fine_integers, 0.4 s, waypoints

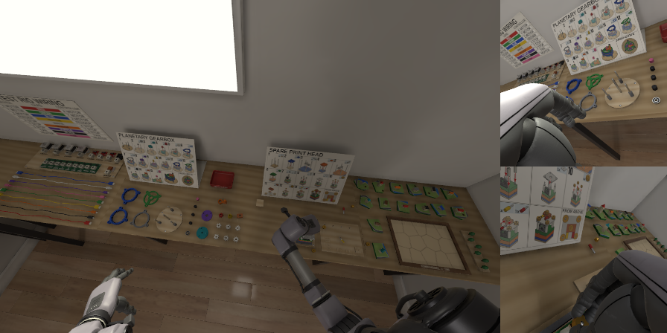R 289 -351 103, 0 0 -100, -10 -99 0, 9, tips 14 35 124, 21 57 125, 5 59 125, -12 43 56, -28 40 51. L 369 320 271, 0 0 -100, -100 0 0, 96, tips 15 12 123, 26 -105 124, 5 -106 125, -16 -106 122, -40 -102 103. Base. Head -28 58. Camera 221 -32 961, 47 -25 -85, -47 -88 0
28909,-35086,10334,-31369,1616,-13,854,1404,3453,12374,2130,5689,12516,500,5924,12528,-1174,4252,5585,-2768,3986,5114,36930,31967,27121,-22213,22213,-2,9600,1503,1198,12309,2592,-10543,12443,500,-10620,12530,-1612,-10633,12169,-3973,-10203,10318,0,0,0,-4879,10125

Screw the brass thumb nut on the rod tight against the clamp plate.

28905,-35088,10338,-31361,1612,-23,1901,1418,2861,12387,2198,6320,12495,500,6550,12545,-1169,4205,5781,-2757,3940,5261,36926,31961,27094,-22213,22214,-1,9600,1500,1194,12310,2592,-10540,12445,500,-10616,12531,-1611,-10632,12169,-3972,-10201,10319,2,-2,0,-4874,10126
